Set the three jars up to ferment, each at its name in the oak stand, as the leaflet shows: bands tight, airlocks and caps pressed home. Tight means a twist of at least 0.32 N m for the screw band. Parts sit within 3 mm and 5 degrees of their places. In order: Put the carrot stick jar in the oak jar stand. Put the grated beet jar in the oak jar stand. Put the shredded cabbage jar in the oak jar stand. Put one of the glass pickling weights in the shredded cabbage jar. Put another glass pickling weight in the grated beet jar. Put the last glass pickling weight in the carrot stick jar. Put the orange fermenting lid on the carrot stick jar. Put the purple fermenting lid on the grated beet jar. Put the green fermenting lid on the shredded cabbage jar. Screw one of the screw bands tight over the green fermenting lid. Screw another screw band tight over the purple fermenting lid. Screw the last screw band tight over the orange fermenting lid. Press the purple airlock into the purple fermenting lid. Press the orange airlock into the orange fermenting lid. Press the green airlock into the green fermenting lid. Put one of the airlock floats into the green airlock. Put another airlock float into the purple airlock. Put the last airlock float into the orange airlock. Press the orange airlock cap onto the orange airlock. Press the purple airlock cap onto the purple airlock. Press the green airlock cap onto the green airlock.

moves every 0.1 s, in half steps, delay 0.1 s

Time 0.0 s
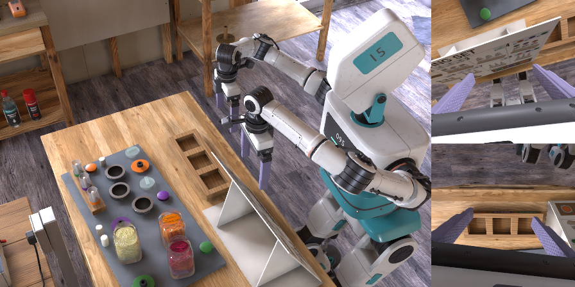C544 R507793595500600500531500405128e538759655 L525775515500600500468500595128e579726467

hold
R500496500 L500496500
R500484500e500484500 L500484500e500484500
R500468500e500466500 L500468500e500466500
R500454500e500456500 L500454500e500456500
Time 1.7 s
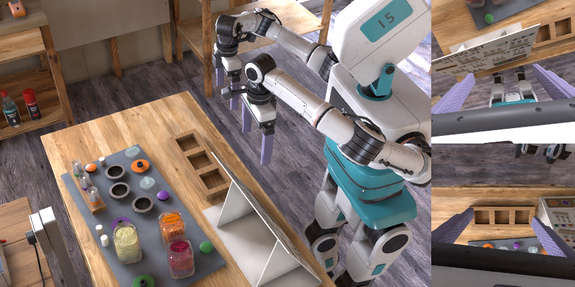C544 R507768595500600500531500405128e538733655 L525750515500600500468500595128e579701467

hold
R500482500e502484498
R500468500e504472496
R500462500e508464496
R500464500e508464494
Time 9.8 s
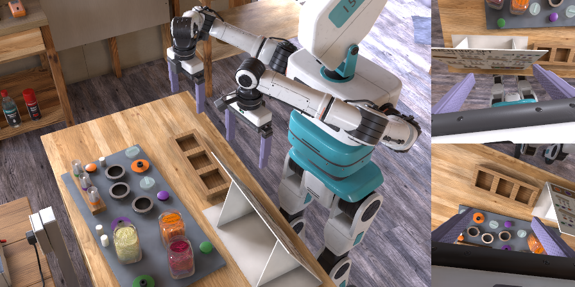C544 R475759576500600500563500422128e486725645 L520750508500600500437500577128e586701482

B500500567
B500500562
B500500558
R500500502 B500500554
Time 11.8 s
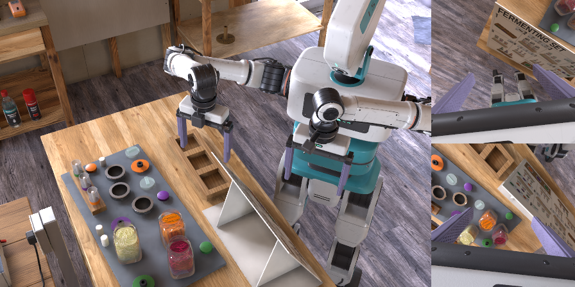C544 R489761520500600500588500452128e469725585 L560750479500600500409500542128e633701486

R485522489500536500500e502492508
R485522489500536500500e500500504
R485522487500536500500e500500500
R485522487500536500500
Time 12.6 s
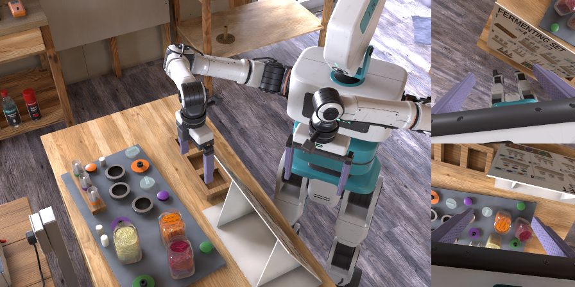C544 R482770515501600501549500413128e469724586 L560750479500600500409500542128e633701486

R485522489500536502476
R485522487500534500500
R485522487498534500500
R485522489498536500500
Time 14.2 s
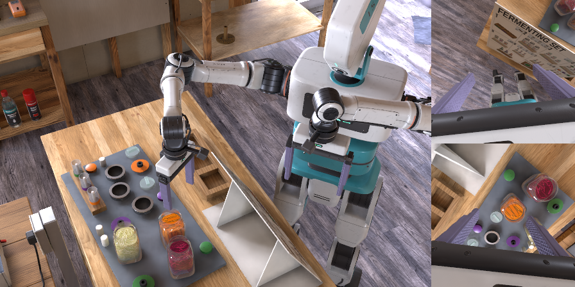C544 R469790505500600500444500417104e469729580 L560750479500600500409500542128e633701486

R485522487500536500500
R485522487500536500500
R485522489500536502500
R485522489498536502500
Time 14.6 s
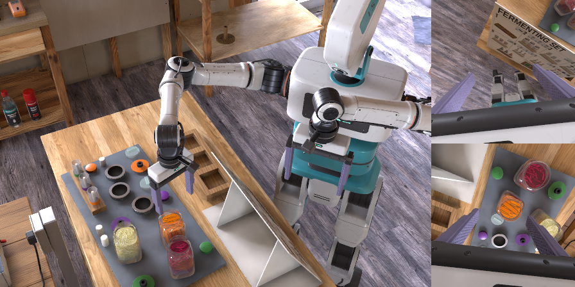C544 R465795502500600501423501436104e469730577 L560750479500600500409500542128e633701486

R485522489498536500500
R487522489500532500500
R489518489500528500500e503500486
R494510494500516500500e502496494
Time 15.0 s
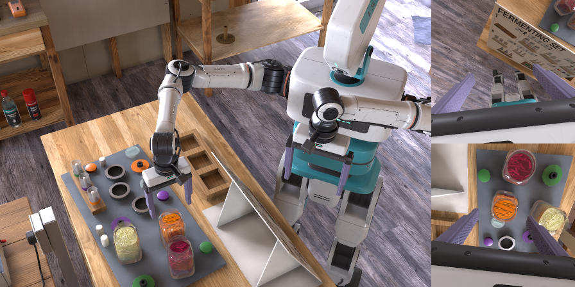C544 R462800500500600500409500458104e469732575 L560750479500600500409500542128e633701486

hold
hold
R500512498
R502528496
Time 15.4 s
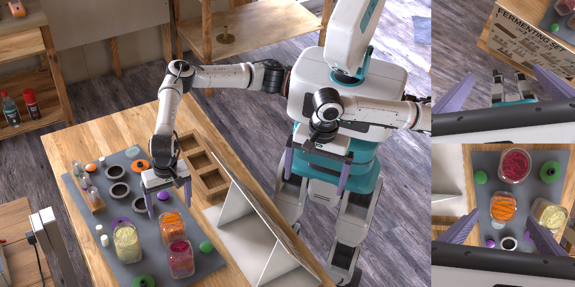C544 R462800499500600500407500462104e469732574 L560750479500600500409500542128e633701486

R502548498
R500564500500498500500
R500572502
R500570500498498500500
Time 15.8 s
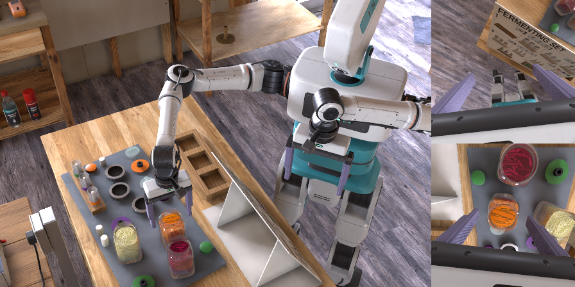C544 R462812499500600501408501461104e469735573 L560750479500600500409500542128e633701486

R500552500
R500532502
R500514500
hold
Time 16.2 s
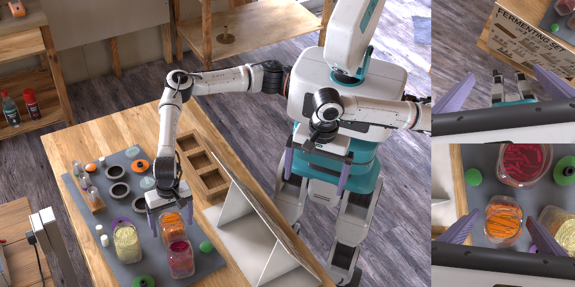C544 R462822499500600500408500461104e468740573 L560750479500600500409500542128e633701486

hold
R500500500500498500460
R500500500500498500460
R500500500500500500460
hold
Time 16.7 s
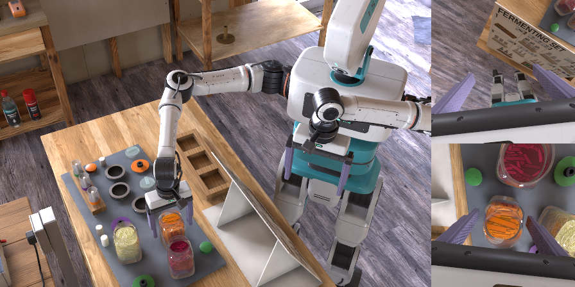C544 R462822499500600500408500460104e468740572 L560750479500600500409500542128e633701486

R500500500500500500460
R500500500500500500490
R500498500500500500490
R500492500500500500490
R500484500
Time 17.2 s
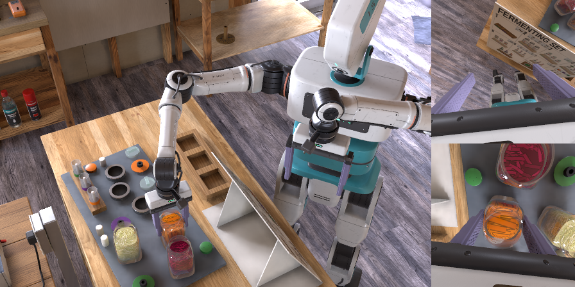C544 R462822499500600500408500460076e468740572 L560750479500600500409500542128e633701486

R500476498
R500476498
R500480500
hold
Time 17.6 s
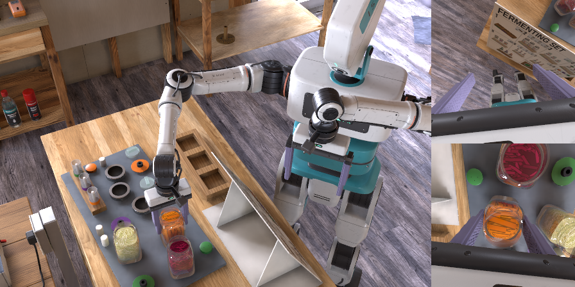C544 R462819499500600500408500460076e468739573 L560750479500600500409500542128e633701486

R502492500
hold
R500492502
R497480512
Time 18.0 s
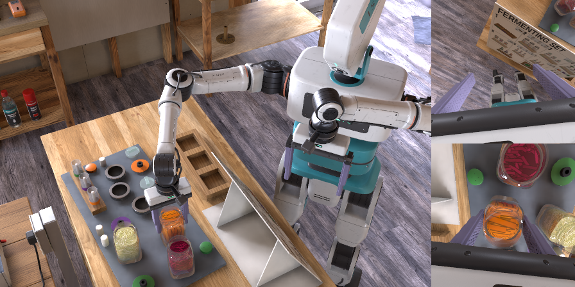C544 R462818499500600500408500460076e468739573 L560750479500600500409500542128e633701486

R496468526
R495462554e489486553
R491464580e487488579
R490476598
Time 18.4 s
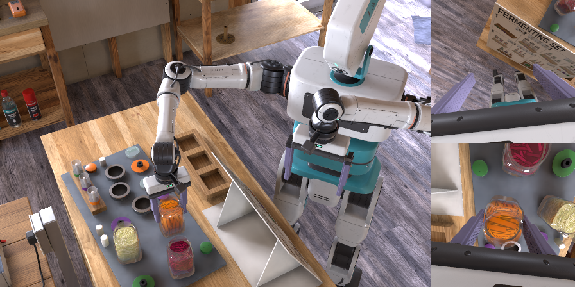C544 R461812507500600499408500460076e467737580 L560750479500600500409500542128e633700486

R492486604502498500500
R494492606
R498494606
R502498608
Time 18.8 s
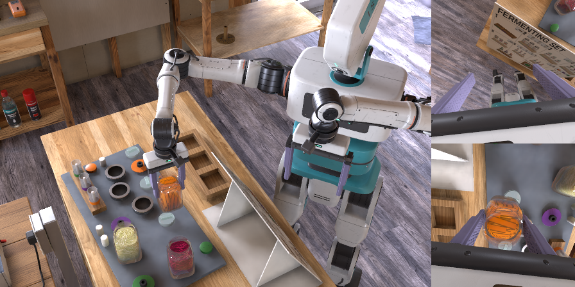C544 R459810530499600500409499459076e466740602 L560750479500600500409500542128e633701486

R504498606502498498500
R506498607
R510498607
R512500607500498500500e551556589
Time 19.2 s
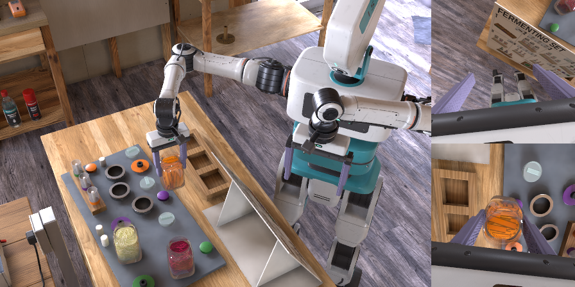C544 R460811553500600500409500458076e471749625 L560750479500600500409500542128e633701486

R516500605
R520500603
R522500605e573520581
R526500606502498498500e579490579
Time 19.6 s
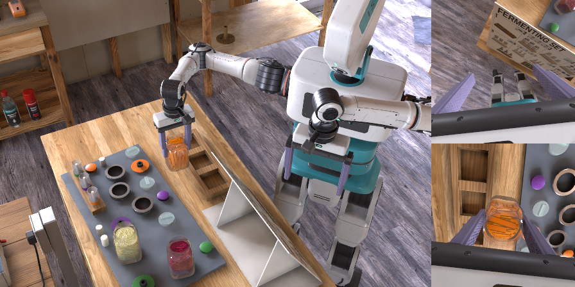C544 R463811576499600499409499458076e484761644 L560750479500600500409500542128e633701486

R528500604e588470577
R530500602e598458574
R530498596e599462560
R525496578
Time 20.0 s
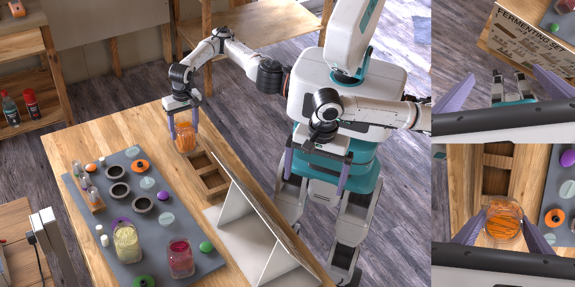C544 R469812599500600499410500457076e504756662 L560750479500600500409500542128e633701486

R517496551
R509498525502498500500
hold
hold
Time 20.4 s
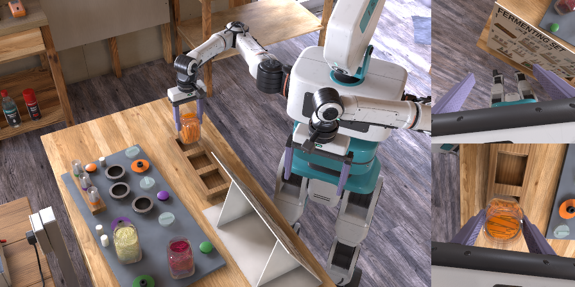C544 R473812608500600500410500456076e517754668 L560750479500600500409500542128e633700486

hold
R496504498
R490514497
R492518498500498500500
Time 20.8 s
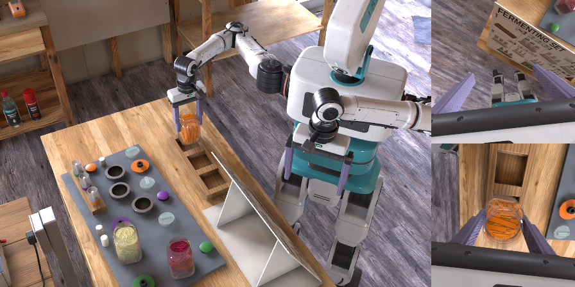C544 R472814608500600500410500456076e517754668 L560750479500600500409500542128e633700486

R498520500
R500526500
R502528500e502510500
R502524500
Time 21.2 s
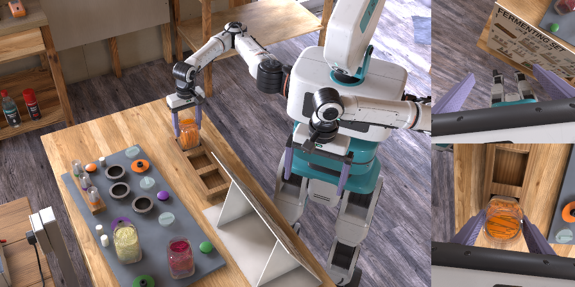C544 R471820608500600500411500455076e516754668 L560750479500600500409500542128e633700486

R500514500
hold
R500500500
hold
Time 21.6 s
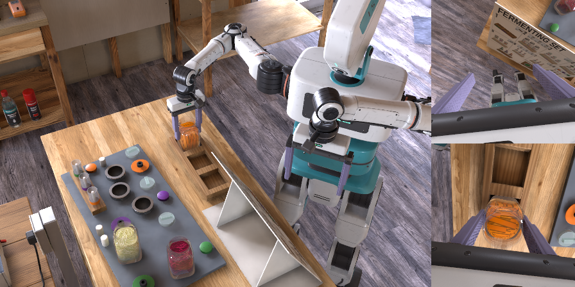C544 R471823608500600500411500455076e516755668 L560750479500600500409500542128e633701486

hold
R500504500500500500516
hold
hold
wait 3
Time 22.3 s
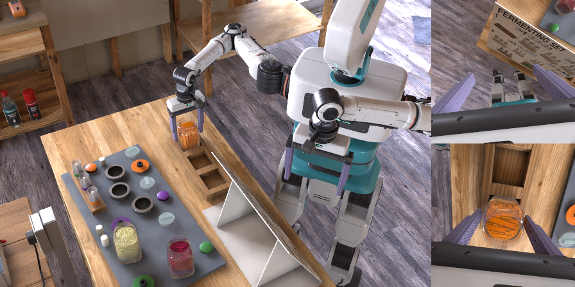C544 R471823608500600500411500455092e516755668 L560750479500600500409500542128e633701486

R502494500
R500484500
R500468500
R500448500e498498500
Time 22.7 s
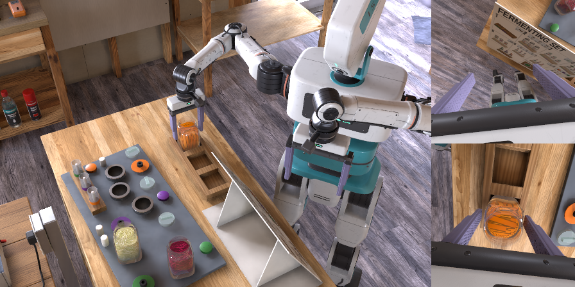C544 R471821608500600500411500455092e516755668 L560750479500600500409500542128e633701486

R500436500
R500434500
R498440494500502500500e486466495
R493450482e473462490
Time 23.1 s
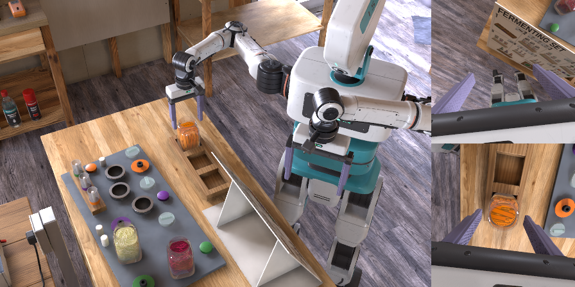C544 R471807608500600500410500455092e516753668 L560750479500600500409500542128e633701486

R484468459500502500500
R476486436500504500500e430472464
R471496416500504500512e419462453
R472500404500504500500e408478436
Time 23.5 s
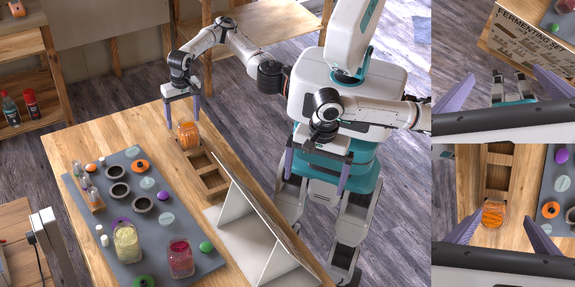C544 R467801597500600500409500458092e506746663 L560750479500600500409500542128e633701486

R472502396e406500426
R474502394500504500500
R476504396
R480502395498504502500
